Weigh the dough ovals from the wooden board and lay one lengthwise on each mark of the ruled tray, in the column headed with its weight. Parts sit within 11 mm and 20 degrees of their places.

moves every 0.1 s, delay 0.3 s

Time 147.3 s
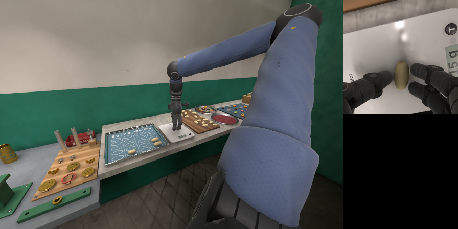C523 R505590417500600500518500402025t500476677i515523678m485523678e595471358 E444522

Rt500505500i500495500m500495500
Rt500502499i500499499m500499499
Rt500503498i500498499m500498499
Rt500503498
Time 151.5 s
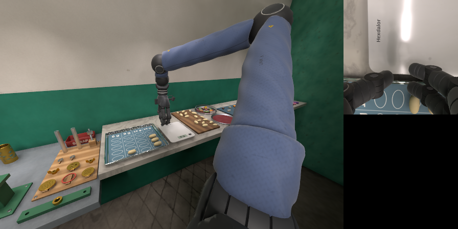C523 R489581422499600499544499410021t500478676i515521678m485521679e582469365 E444522

R534498539501501499500
R534499538
R535500538501501499500
R535501538
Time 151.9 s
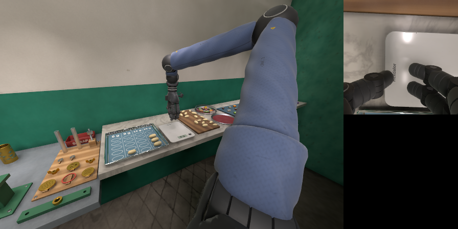C523 R503581439500600499543499410021t500478676i515521678m485521679e584470365 E444522

R535502538501501500500
R534503538
R533505536501501499500
R526507529
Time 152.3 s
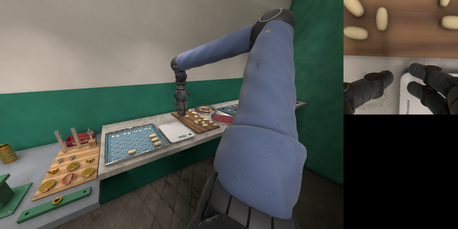C523 R520582457499600499542499409021t500478676i515521678m485521679e584472367 E444522

R518507520
R509504510
hold
hold
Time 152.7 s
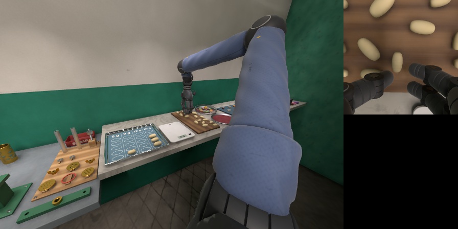C523 R530585468500600499541499409021t500478676i515521678m485521679e581474370 E444522

hold
R500507499501501500500
R500515499
R500516499
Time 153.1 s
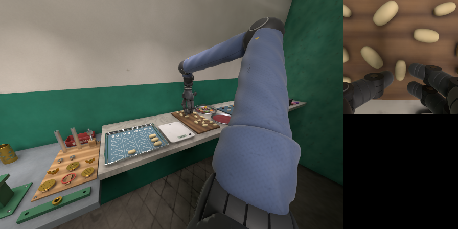C523 R530585469500600500541500409021t500478676i515521678m485521679e581474371 E444522

R500511499
R500504498
hold
hold
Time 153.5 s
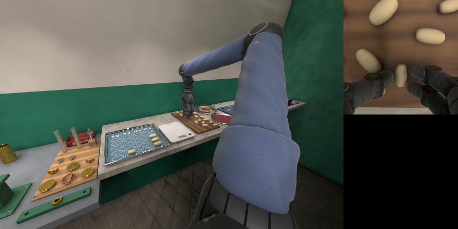C523 R530592469500600500540500408021t500478676i515521678m485521679e583478373 E444522

hold
Rt500503501i500496500m500495500
Rt500504501i500495500m500494500
Rt500504500i500495500m500494499
Rt500506500i500495500m500494500
